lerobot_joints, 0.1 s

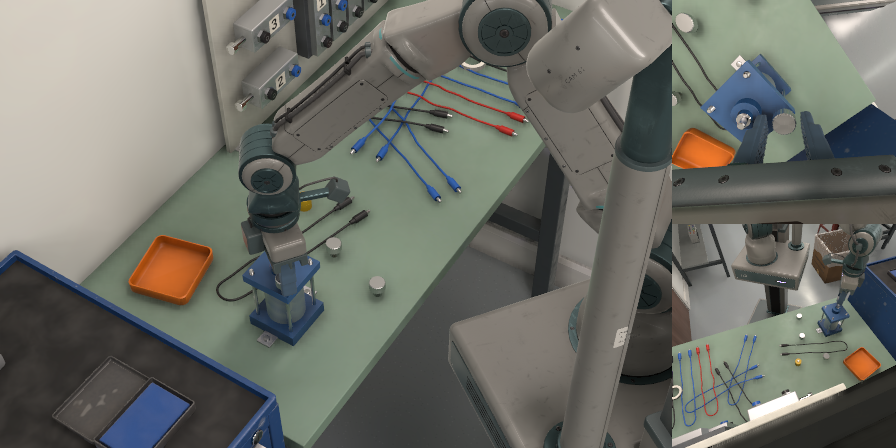R joints -42 28 22 108 -13 47 161, 299 411 147, -1 0 -100, -100 0 1, 34. Torso joints 513. Base. Camera -678 629 1336, 65 -20 -74, -34 -94 -5
{"j1.pos": -42.3, "j2.pos": 27.5, "j3.pos": 22.0, "j4.pos": 108.4, "j5.pos": -13.2, "j6.pos": 46.9, "j7.pos": 161.4, "grip.pos": 31, "t1.pos": 513.4, "forward.pos": 0.0, "left.pos": 0.0, "turn_left.pos": 0.0}

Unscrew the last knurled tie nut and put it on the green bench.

{"j1.pos": -37.3, "j2.pos": 28.7, "j3.pos": 28.6, "j4.pos": 108.6, "j5.pos": -17.9, "j6.pos": 47.7, "j7.pos": 140.5, "grip.pos": 0, "t1.pos": 514.0, "forward.pos": 0.0, "left.pos": 0.0, "turn_left.pos": 0.0}
